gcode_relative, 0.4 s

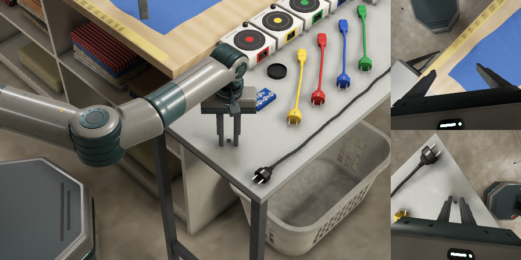R 719 -308 18, 0 0 -100, -99 17 0, 24. L 550 161 129, 0 0 -100, 0 100 0, 128. Camera 546 -1374 1235, 6 67 -74, 99 -13 -4

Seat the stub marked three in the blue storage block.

T1 G91 G1 X0.1 Y0.1 Z-0.8
